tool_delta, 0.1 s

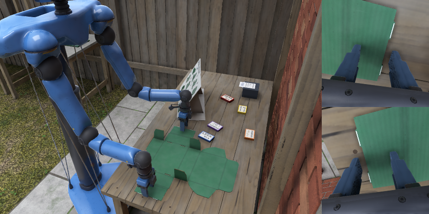R -103 1026 782, 3 100 7, 40 -7 91, 50. L 106 1027 1253, -3 100 -7, 40 7 91, 50. Base. Camera 1057, -2 57 82, 100 4 0

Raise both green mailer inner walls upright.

R499500503500500500500 L499500503500500500500 B500500500
